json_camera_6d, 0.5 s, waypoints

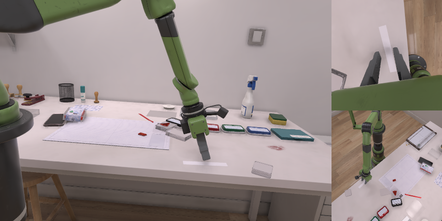R 121 138 674, 28 92 27, 1 27 -96, 32. Camera 332, 6 -96 -27
{"arm": {"position": [0.121, 0.138, 0.674], "rotation": [0.959, -0.275, -0.063, 0.015, 0.273, -0.962], "gripper": 0.032}}

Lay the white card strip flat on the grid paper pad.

{"arm": {"position": [0.133, 0.155, 0.677], "rotation": [0.960, -0.274, -0.063, 0.015, 0.273, -0.962], "gripper": 0.032}}
